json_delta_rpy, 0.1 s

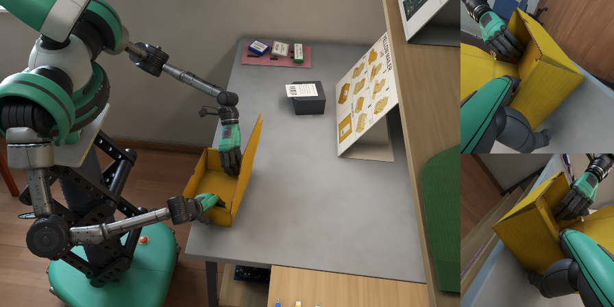R 447 -141 819, 38 7 -92, 2 100 8, 4, tips 16 41 123, 21 60 125, 4 59 124, -12 58 121, -28 58 109. L 483 103 821, 37 -13 -92, 17 98 -8, 53, tips 15 -22 124, 21 -91 125, 4 -88 125, -12 -81 121, -28 -75 109. Base. Camera 646 -1051 2000, -11 71 -70, 99 14 -1

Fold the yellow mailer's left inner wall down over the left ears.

{"right": {"position": {"x": 0.0, "y": -2.4, "z": -0.1}, "rotation": {"roll": 0.0, "pitch": 0.0, "yaw": -1.2}, "grip": 0.00, "thumb": {"thumb_x": 0.8, "thumb_y": 2.6, "thumb_z": -1.5}, "index": {"index_x": -0.1, "index_y": -1.5, "index_z": -0.5}}, "left": {"position": {"x": 0.2, "y": 3.0, "z": -0.1}, "grip": 0.53, "thumb": {"thumb_x": -0.1, "thumb_y": -1.0, "thumb_z": 0.0}, "little": {"little_x": -0.4, "little_y": -1.4, "little_z": -0.5}}}
